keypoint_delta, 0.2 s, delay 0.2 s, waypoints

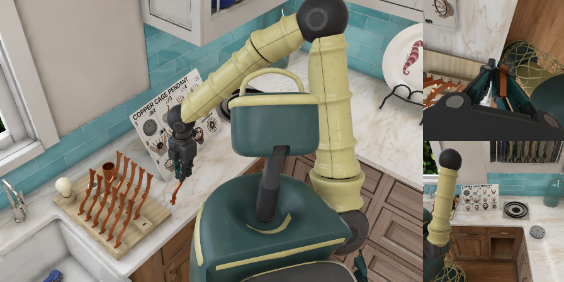R -81 946 901, -1 100 -1, 73 0 -68, 5. Base. Camera 1143, 1 66 75, 100 -1 0

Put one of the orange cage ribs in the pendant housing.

R601498570506501498499501505 B500500500
